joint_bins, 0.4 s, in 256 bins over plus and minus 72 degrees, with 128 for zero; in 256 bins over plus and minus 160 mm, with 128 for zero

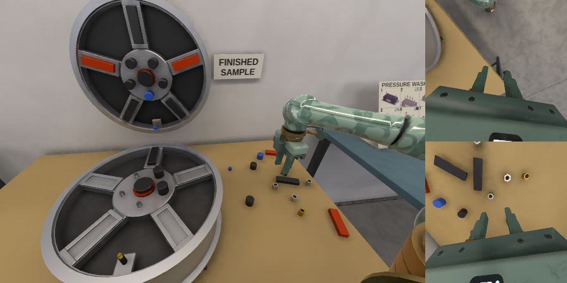R joints 91 88 -79 109 124 -109 -12, 419 -474 139, 0 0 -100, -93 38 0, 38. L joints 155 85 -120 117 156 -137 101, 385 423 269, -1 0 -100, -28 96 0, 35. Torso joints 235. Base. Head -32 34. Camera 187 -47 528, 71 -44 -56, -52 -85 0

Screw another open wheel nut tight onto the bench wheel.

121 126 125 122 118 141 90 88 128 128 128 128 128 128 128 81 128 128 128 128 128 128
